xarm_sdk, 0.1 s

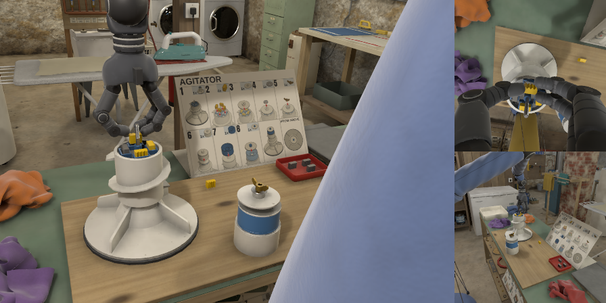R 767 -118 234, 1 1 -100, -12 -99 -1, 16, tips 0 -21 159, 15 16 159, -15 20 161. Camera 64 217 576, 68 -58 -44, -63 -77 5
arm.set_servo_cartesian([767.5, -118.0, 233.9, -179.6, -0.3, -6.8])
arm.set_gripper_position(90)
arm.move_thumb(0.0, -20.6, 158.9)
arm.move_index(15.2, 16.1, 158.8)
arm.move_middle(-15.2, 20.0, 160.6)

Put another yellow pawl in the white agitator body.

arm.set_servo_cartesian([767.6, -117.2, 231.4, -179.6, -0.2, -7.8])
arm.set_gripper_position(7)
arm.move_thumb(0.0, -17.5, 156.9)
arm.move_index(15.2, 15.9, 158.7)
arm.move_middle(-15.2, 14.1, 157.8)
